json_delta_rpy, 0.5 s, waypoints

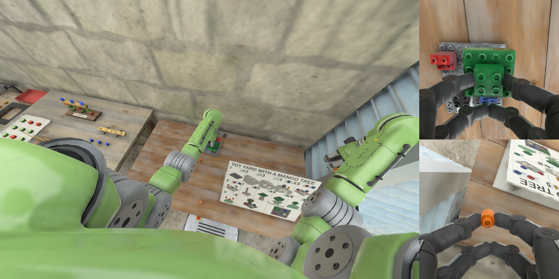R 456 -435 337, 0 0 -100, -36 93 0, 9, tips 18 -14 146, 18 11 145, -18 6 143, -18 -4 143. L 558 123 112, 0 0 -100, -99 10 0, 25, tips 19 19 146, 18 -21 146, -18 -5 141, -18 5 140. Base. Camera 101 16 900, 51 14 -85, 25 -97 0

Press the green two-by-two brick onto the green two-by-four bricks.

{"right": {"position": {"x": -0.7, "y": 0.1, "z": 0.4}, "rotation": {"roll": -0.1, "pitch": 0.0, "yaw": 0.0}, "grip": 0.00, "thumb": {"thumb_x": 0.0, "thumb_y": 25.3, "thumb_z": -13.5}, "index": {"index_x": 0.0, "index_y": -36.0, "index_z": -22.5}, "middle": {"middle_x": 0.0, "middle_y": -28.5, "middle_z": -18.5}, "ring": {"ring_x": 0.0, "ring_y": 27.8, "ring_z": -18.9}}, "left": {"position": {"x": -3.0, "y": 0.1, "z": -13.3}, "grip": 0.08, "thumb": {"thumb_x": 0.0, "thumb_y": -28.2, "thumb_z": -13.6}, "index": {"index_x": 0.0, "index_y": 39.9, "index_z": -21.3}, "middle": {"middle_x": 0.0, "middle_y": 20.8, "middle_z": -13.0}, "ring": {"ring_x": 0.0, "ring_y": -20.7, "ring_z": -13.0}}, "base": {"forward": 0.0, "left": 0.1, "turn_left": 0.0}}
